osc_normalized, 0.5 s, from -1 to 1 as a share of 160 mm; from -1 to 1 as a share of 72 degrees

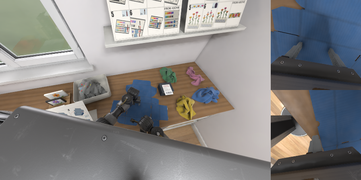R 252 -14 43, 5 3 -100, 100 8 5, 0. L 448 100 15, 0 0 -100, 9 -100 0, 90. Base. Head 12 58. Camera 116 14 808, 52 11 -85, 21 -98 0

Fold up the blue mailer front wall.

[-0.019, 0.049, -0.071, -0.015, 0.024, 0.004, 1.00, 0.000, 0.000, -0.025, 0.000, 0.000, 0.000, -0.64, 0.000, 0.000, 0.000, 0.000, 0.000]
